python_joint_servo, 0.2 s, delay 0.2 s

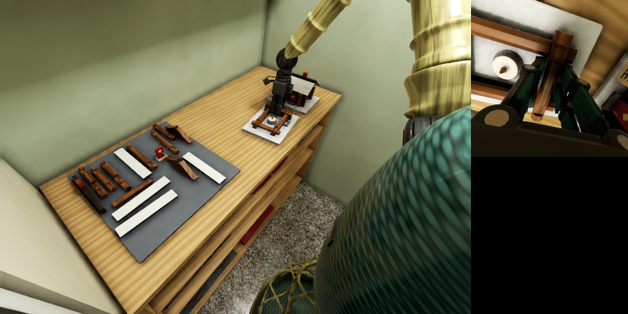R joints 154 39 -25 114 -40 -30 -3, 535 -613 58, 0 0 -100, -5 -100 0, 25. Torso joints 655. Base. Camera 285 261 639, 33 -61 -73, -87 -50 3
arm.servo_j([2.682, 0.681, -0.440, 1.981, -0.704, -0.522, -0.052])
arm.gripper.move(0.025)
torso.move(0.655)
base.move(0.000, 0.000, 0.000)

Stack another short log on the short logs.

arm.servo_j([2.714, 0.661, -0.437, 1.989, -0.686, -0.552, -0.054])
